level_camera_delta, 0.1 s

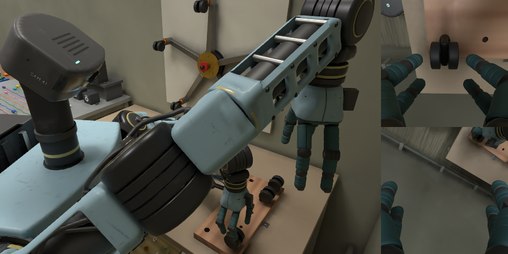R 188 256 374, 0 100 0, 15 0 99, 112, tips 19 -66 131, 19 66 131, -19 66 131, -19 -66 131. L 122 602 543, 6 100 -7, 62 1 78, 52, tips 19 34 131, 19 -34 131, -19 -34 131, -19 34 131. Base. Camera 715, -1 46 89, 100 1 0

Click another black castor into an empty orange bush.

R500500500 L499509500501500500501t500500500i500500500m500500500r500500500 B500500500
